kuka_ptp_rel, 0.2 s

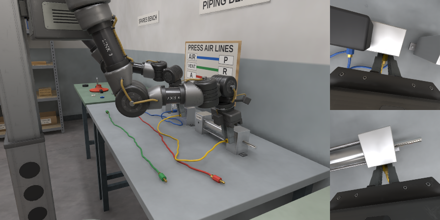R joints 15 3 24 86 -30 -88 10, 527 -386 58, 24 -2 -97, -9 -100 0, 15. L joints 34 -10 -41 58 -28 -76 64, 558 -41 58, 26 -2 -96, -9 -100 0, 16. Torso joints 923. Base. Camera -82 -938 394, 50 82 -28, 86 -52 1

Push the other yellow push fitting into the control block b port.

R: PTP_REL {A1 -1.68, A2 -1.43, A3 1.70, A4 3.56, A5 -0.93, A6 -1.41, A7 -0.61}
R: GRIP(0.0)
L: PTP_REL {A1 -2.16, A2 0.99, A3 -0.06, A4 4.59, A5 -0.67, A6 -2.28, A7 0.88}
L: GRIP(0.0)
SET_base({forward 0.5, left 0.0, turn_left 0.07})
